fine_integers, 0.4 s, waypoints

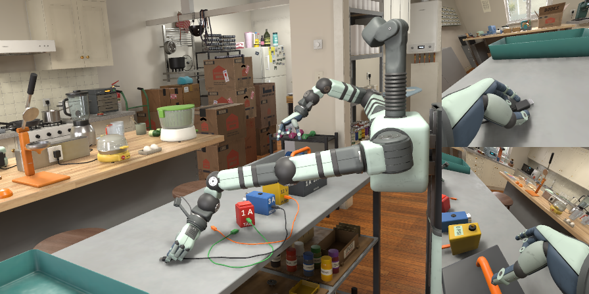R 455 -307 230, -3 36 -93, 100 8 -1, 54, tips 13 -6 104, 13 84 105, 5 37 62, -9 34 55. L 697 412 10, 62 18 -77, 29 -96 1, 13, tips 14 -21 104, 14 -56 105, 5 -37 62, -8 -33 55. Base. Camera 134 1460 573, 33 -92 -20, -94 -32 -7
45468,-30665,22971,-19315,-20834,-3609,5421,1266,-632,10420,1259,8434,10503,474,3662,6220,-883,3406,5513,69700,41200,1042,-28386,-4184,-10335,1311,1403,-2073,10382,1378,-5630,10463,519,-3658,6232,-842,-3339,5505,0,0,0

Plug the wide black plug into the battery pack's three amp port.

45607,-30532,22946,-19318,-20830,-3576,4651,1266,-32,10420,1259,7834,10503,475,3653,6220,-885,3405,5523,69602,41378,698,-28457,-4106,-10356,1199,1214,-2316,10439,1227,-5516,10482,466,-3677,6267,-844,-3325,5522,39,74,-3
